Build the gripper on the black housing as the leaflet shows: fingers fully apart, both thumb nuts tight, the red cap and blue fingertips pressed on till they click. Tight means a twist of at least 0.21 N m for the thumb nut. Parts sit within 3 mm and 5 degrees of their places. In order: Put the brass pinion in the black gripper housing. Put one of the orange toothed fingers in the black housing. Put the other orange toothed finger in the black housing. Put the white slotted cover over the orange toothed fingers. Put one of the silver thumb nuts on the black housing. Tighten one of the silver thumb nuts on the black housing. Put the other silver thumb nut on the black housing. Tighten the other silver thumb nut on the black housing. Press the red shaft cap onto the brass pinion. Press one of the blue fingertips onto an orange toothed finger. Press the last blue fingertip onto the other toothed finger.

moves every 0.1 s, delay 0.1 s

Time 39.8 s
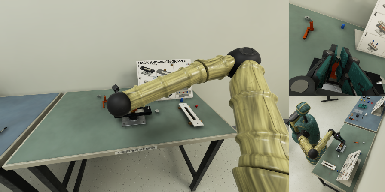C532 R471591379488554583599500515011e591531359 E486532

R500502499
hold
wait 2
R499501500
R499503499
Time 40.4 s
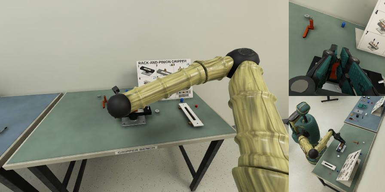C532 R471591379488554583599500515011e591532359 E486532

R500504499
R500503500
R500503500
R499504500
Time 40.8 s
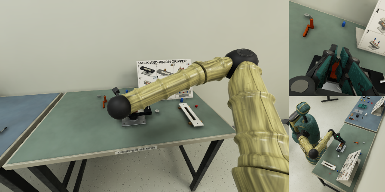C532 R471593379488554583599500515011e591533360 E486532

R499504499
R500504500
R500504500
R500504500
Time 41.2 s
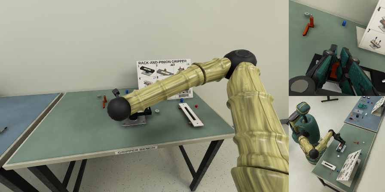C532 R471595379488554583599500515011e590533360 E486532

hold
R500500500
hold
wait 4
R500500499500500500517
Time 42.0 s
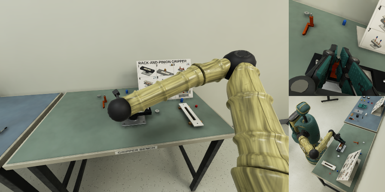C532 R471595379488554583599500515011e590534361 E486532

hold
hold
hold
R499499500
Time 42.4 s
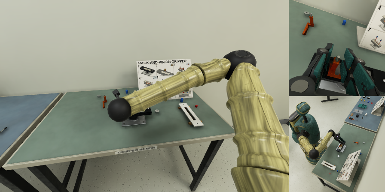C532 R471595379488554583599500515028e590534361 E486532

R500495500
R500489500500500500523
R495484503499496499500
R490483508499490498540
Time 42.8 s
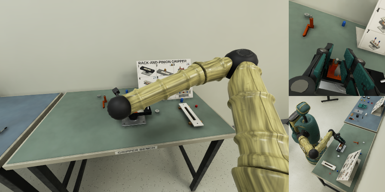C532 R470591379486555582599499517042e591532359 E486532

R486489512498486498540
R483496514498483498523
R482500516498482497500
R483502516498481497500
